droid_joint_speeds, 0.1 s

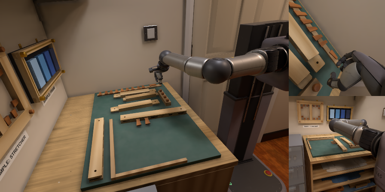R joints 101 67 -100 101 79 -52 10, -226 -536 67, 0 1 -100, -100 -7 0, 12, tips 14 22 91, 14 57 92, 6 37 62, -8 34 55. Torso joints 717. Base. Camera 620 -771 449, -87 15 -46, 21 98 -8

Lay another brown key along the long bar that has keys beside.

[0.02, 0.52, 0.00, -0.61, 0.06, 0.04, 0.09, 0.85, 0.000, 0.000, 0.000, 0.000, 0.000, 0.000, 0.000, 0.000, 0.000, 0.000, 0.000, 0.000, 0.000, 0.000, 0.000, 0.00]
